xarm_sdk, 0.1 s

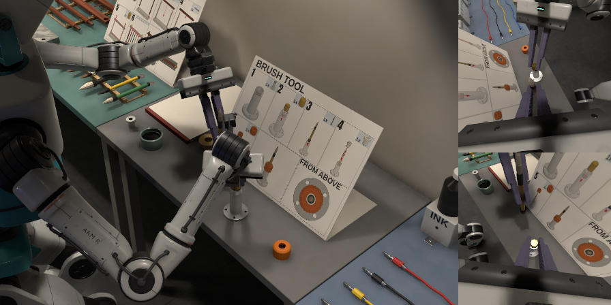R 506 -218 110, 28 50 -82, 87 -49 0, 19. L 511 -115 159, 1 -58 -82, -100 -2 0, 10. Camera 51 -1197 1075, 32 71 -63, 91 -41 0
right.set_servo_cartesian([505.9, -217.8, 110.2, -179.9, -35.0, 60.8])
right.set_gripper_position(123)
left.set_servo_cartesian([511.0, -115.0, 158.8, -179.9, -35.2, -88.8])
left.set_gripper_position(67)

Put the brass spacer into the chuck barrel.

right.set_servo_cartesian([505.9, -217.8, 107.2, -180.0, -35.0, 60.9])
right.set_gripper_position(2)
left.set_servo_cartesian([510.9, -114.9, 158.9, -179.9, -35.2, -88.8])
left.set_gripper_position(0)
